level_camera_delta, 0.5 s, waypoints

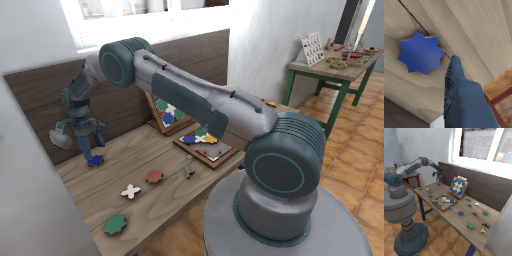R -451 547 645, -3 98 -19, -19 -19 -96, 77. Base. Camera 611, -2 55 83, 100 4 0

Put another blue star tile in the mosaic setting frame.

R490508498500501501500 B500500500
